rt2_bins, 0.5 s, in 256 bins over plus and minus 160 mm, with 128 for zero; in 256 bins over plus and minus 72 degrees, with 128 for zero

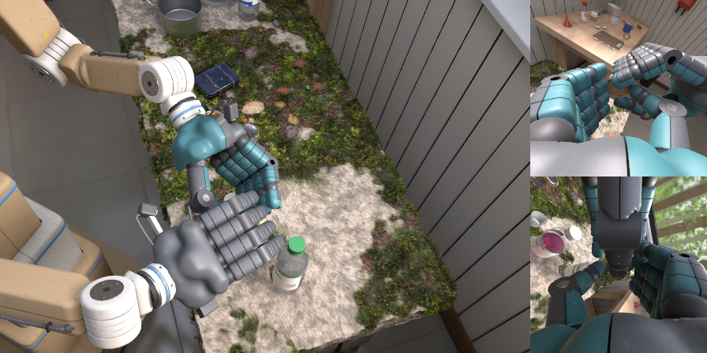R 632 139 309, 32 88 -34, 47 16 87, 45, tips 0 -37 180, 43 34 184, 14 34 184, -14 34 184, -43 34 184. L 611 165 315, 82 -44 -37, -32 -88 34, 38, tips 0 34 180, 43 -30 184, 14 -30 184, -14 -30 184, -43 -30 184. Camera 781 -204 1094, -19 49 -85, 89 45 7

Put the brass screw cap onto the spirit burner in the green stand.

0 128 128 127 128 128 128 205 128 128 128 128 128 128 128 128 128 128 128 128 128 128 128 130 126 127 128 128 128 193 128 128 128 128 128 128 128 128 128 128 128 128 128 128 128
